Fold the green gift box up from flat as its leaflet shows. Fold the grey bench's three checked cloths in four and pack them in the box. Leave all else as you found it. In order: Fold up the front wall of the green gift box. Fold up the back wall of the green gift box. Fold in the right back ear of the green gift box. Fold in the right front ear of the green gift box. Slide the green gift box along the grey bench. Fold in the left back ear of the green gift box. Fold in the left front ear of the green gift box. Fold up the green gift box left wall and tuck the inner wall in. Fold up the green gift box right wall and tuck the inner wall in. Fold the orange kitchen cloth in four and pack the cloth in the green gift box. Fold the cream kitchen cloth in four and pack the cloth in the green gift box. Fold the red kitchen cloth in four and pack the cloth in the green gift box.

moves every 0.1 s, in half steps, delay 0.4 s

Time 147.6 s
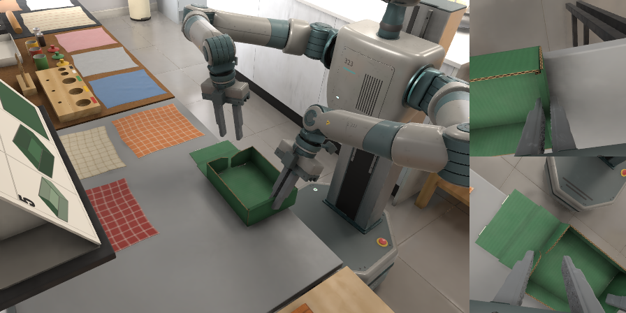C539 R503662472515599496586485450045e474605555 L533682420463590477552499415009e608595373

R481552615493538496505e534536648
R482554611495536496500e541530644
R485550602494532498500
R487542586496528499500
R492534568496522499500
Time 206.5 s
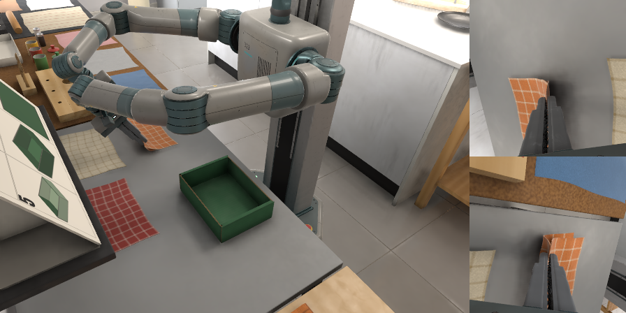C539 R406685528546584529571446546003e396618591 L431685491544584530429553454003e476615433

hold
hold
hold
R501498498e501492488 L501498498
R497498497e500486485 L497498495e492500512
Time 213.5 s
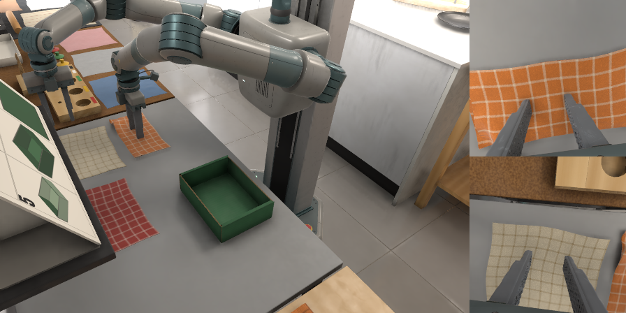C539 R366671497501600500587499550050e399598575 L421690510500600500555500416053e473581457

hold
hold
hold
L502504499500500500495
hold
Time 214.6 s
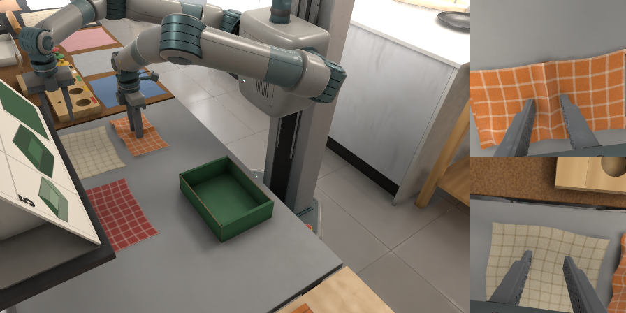C539 R366671497501600500587499550050e399598575 L421691510500600500555500417040e473582457

L504504499500500500495
hold
hold
hold
L504502501500500500493
hold
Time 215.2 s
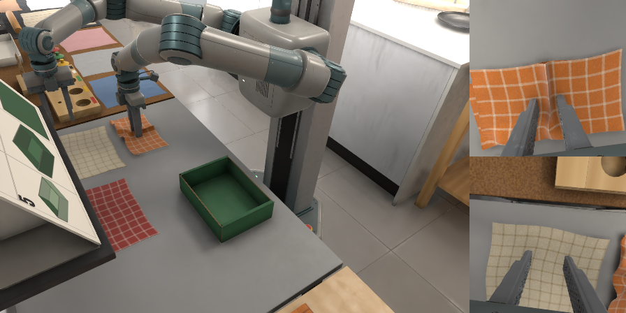C539 R366671497501600500587499550050e399598575 L421691510500600500555500417029e473582457

L502504501
hold
L504504499500500500495
hold
hold
hold
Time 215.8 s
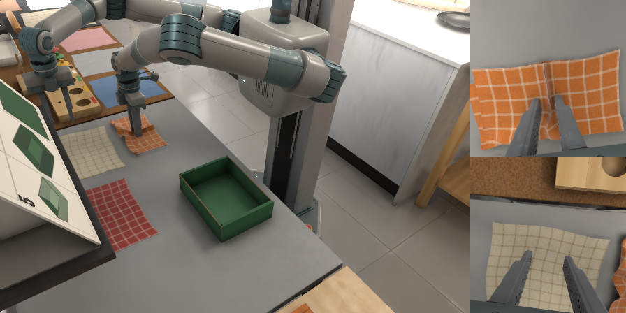C539 R366671497501600500587499550050e399598575 L421691510500600500555500417023e473582457

L502504499500500500493
hold
hold
hold
L504502499500500500494
L504504499500500500494
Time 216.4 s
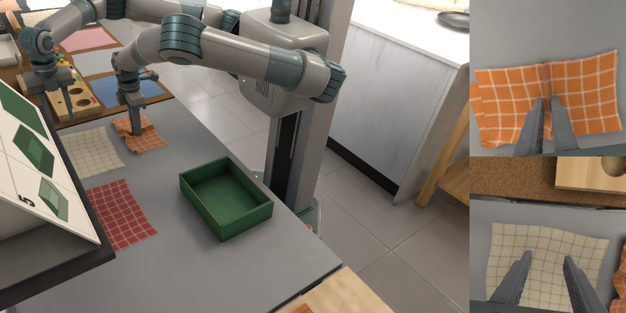C539 R366671497501600500587499550050e399598575 L421691510500600500555500417012e473582457

hold
hold
hold
hold
hold
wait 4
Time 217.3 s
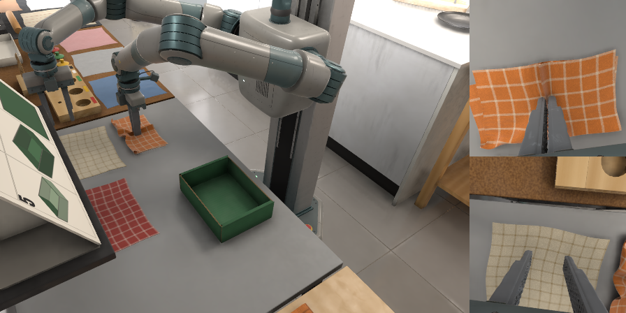C539 R366671497501600500587499550050e399598575 L421691510500600500555500417003e473582457

hold
hold
hold
hold
hold
hold
hold
hold
hold
hold
hold
hold
hold
hold
hold
hold
hold
hold
hold
hold
hold
hold
hold
hold
hold
hold
hold
hold
hold
hold
hold
hold
hold
hold
hold
hold
hold
hold
hold
hold
hold
hold
hold
L502502501500500500511
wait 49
L504502501500500500510
hold
hold
hold
L502502499500500500509
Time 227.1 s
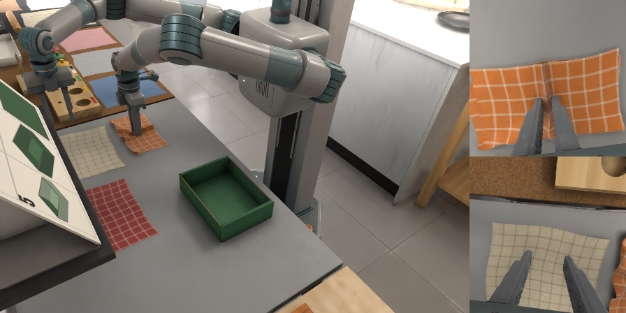C539 R366671497501600500587499550050e399598575 L421691510500600500555500417014e473582457

hold
hold
hold
L502502499500500500510
hold
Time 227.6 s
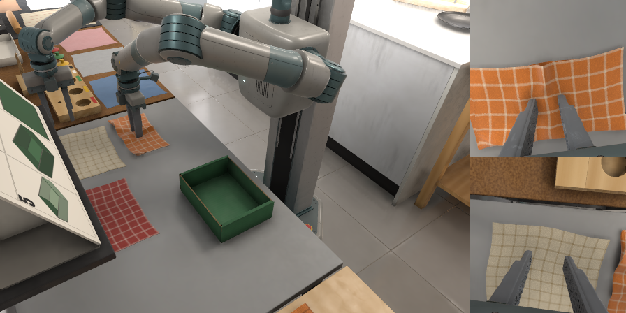C539 R366671497501600500587499550050e399598575 L421691510500600500555500417032e473582457

hold
hold
L504502501500500500508
hold
hold
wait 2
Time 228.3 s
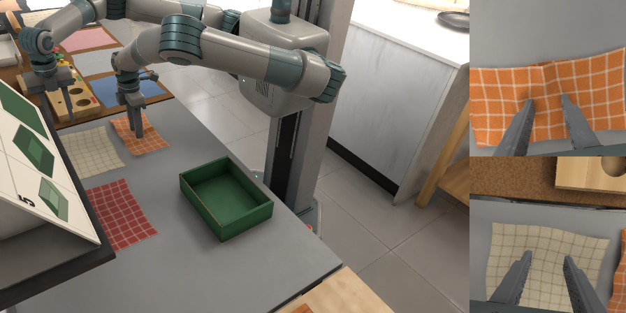C539 R366671497501600500587499550050e399598575 L421691510500600500555500417042e473582457

hold
L502496499
L502490499500502500503
L501482498
L495478496500502500511
L477478485
L457484474502500501509
L449490467
L451496468
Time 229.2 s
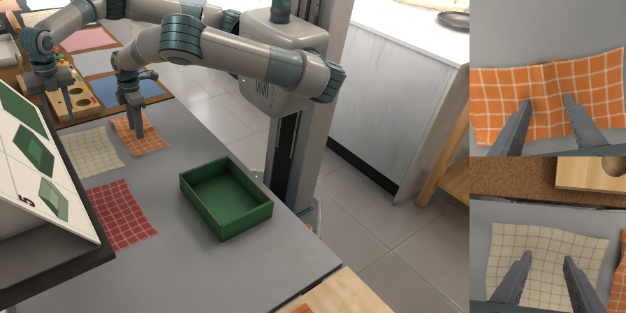C539 R366671497501600500587499550050e399598575 L421690510500600500555500416052e474582457

L465504476
L479512486e489520509
L491518494e492516508
L497516497
L501510498
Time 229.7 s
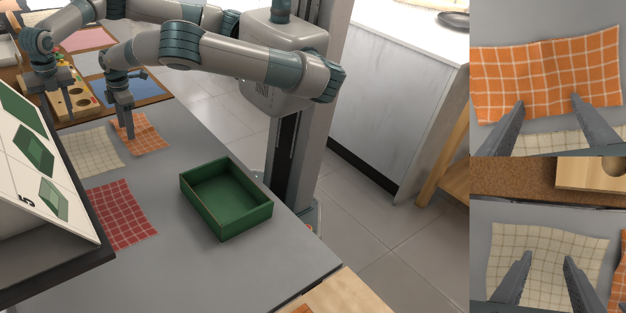C539 R366671497501600500587499550050e399598575 L413687506500600501555500416072e473585455

hold
L502500499
hold
hold
L502500499
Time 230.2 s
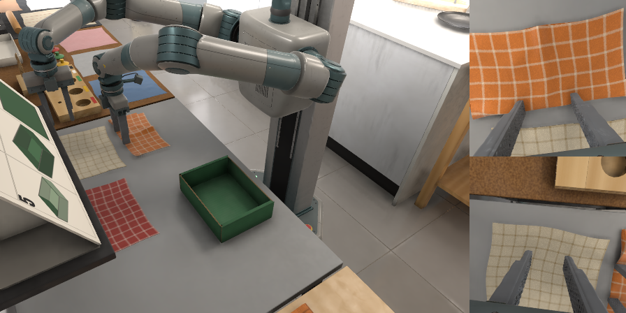C539 R366671497501600500587499550050e399597575 L410690504500600501555500416072e472588456

L502502499
hold
L502504501
L504504501500500500490
L504504501500500500490
hold
L502502501
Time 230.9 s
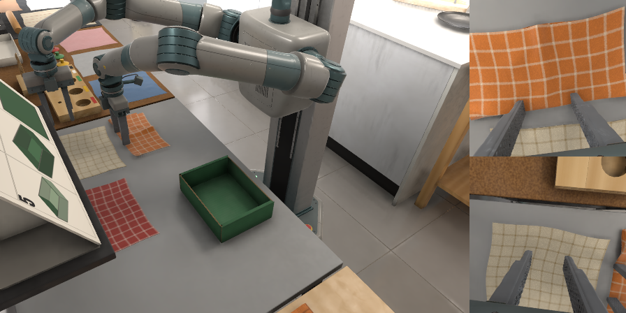C539 R366671497501600500587499550050e399597575 L410691504500600501555500416072e471588456

L502502501499500502490
L502502501499500502490
hold
L504502499500500500503
L504502499500500500494
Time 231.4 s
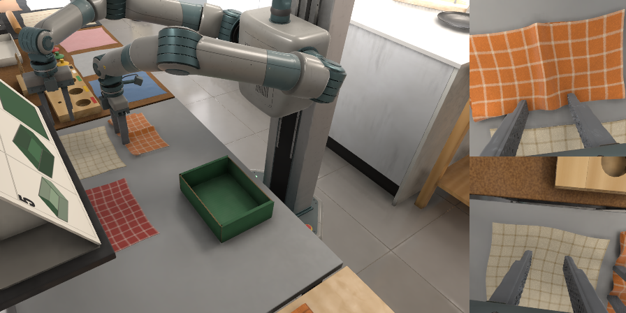C539 R366671497501600500587499550050e399598575 L410691504500600500555500416063e471588456

hold
hold
hold
L502502501500500500490
L502502501500500500490
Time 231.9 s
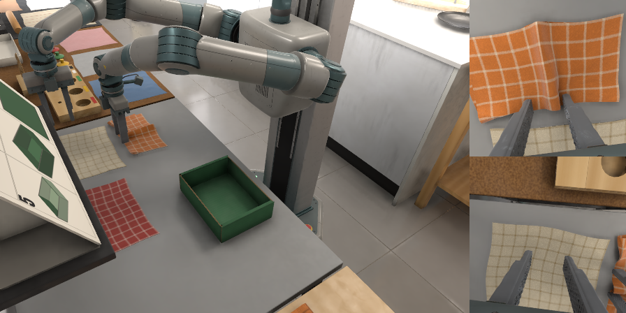C539 R366671497501600500587499550050e399598575 L410691504500600500555500416047e471588456

L502502501500500500503
hold
L504504499500500500490
L504502499500500500490
hold
hold
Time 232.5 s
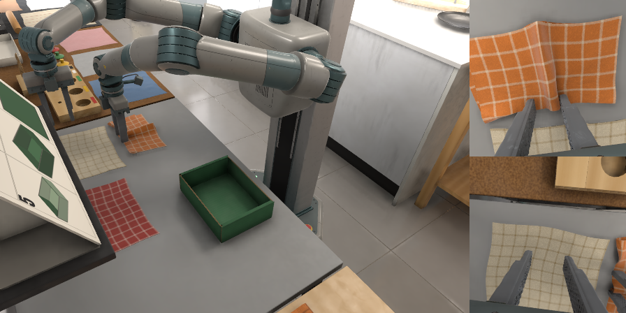C539 R366671497501600500587499550050e399598575 L409691504500600500555500416040e471588456

L504502499500500500492
hold
hold
hold
L502504501500500500490
L502502501500500500490
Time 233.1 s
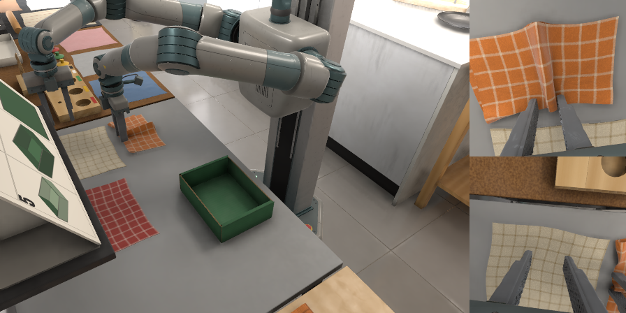C539 R366671497501600500587499550050e399598575 L410691504500600500555500416023e471588456

hold
L504502499500500500503
hold
hold
hold
